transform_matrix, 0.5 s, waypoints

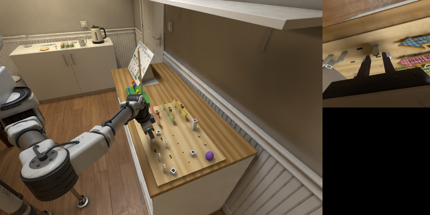R 709 -64 905, 26 0 -97, 0 100 0, 33. Base. Camera 561 -578 1498, 29 73 -62, 93 -37 1
matrix: -0.966 -0.004 0.257 0.709 -0.004 1.000 -0.001 -0.064 -0.257 -0.002 -0.966 0.905; gripper: 0.033
base: 0.000 0.000 0.000

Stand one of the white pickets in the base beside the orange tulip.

matrix: -0.967 0.005 0.253 0.709 0.006 1.000 0.002 -0.064 -0.253 0.004 -0.967 0.879
